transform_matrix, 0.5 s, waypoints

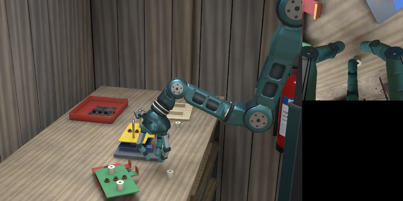R 395 -237 911, 1 0 -100, -96 29 -1, 32, tips 0 -25 153, 21 12 153, -21 12 152. Base. Camera 1003 844 1555, -45 -82 -34, -88 48 0
matrix: -0.290 -0.957 0.005 0.395 -0.957 0.290 -0.002 -0.237 0.000 -0.005 -1.000 0.911; gripper: 0.032; thumb: 0.000 -0.025 0.153; index: 0.021 0.012 0.153; middle: -0.021 0.012 0.152
base: 0.000 0.000 0.000

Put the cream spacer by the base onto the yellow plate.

matrix: -0.235 -0.972 0.001 0.378 -0.972 0.235 0.000 -0.200 0.000 -0.001 -1.000 0.936; index: 0.021 0.012 0.152; middle: -0.022 0.012 0.153
